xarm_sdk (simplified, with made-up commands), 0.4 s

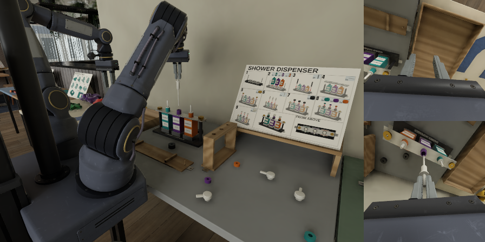R 575 22 319, 15 9 -98, -50 87 0, 7. L 372 299 280, 0 0 -100, -19 98 0, 38. Base. Camera -163 -608 444, 72 60 -35, 63 -77 -2
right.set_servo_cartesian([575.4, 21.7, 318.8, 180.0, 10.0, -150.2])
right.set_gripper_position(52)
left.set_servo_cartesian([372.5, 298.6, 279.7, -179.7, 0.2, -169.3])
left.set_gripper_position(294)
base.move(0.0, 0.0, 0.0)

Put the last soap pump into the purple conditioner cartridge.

right.set_servo_cartesian([575.2, 20.9, 302.6, 180.0, 9.9, -150.2])
right.set_gripper_position(4)
left.set_servo_cartesian([372.5, 298.7, 279.6, -179.8, 0.2, -169.3])
base.move(-0.1, 0.1, 0.0)
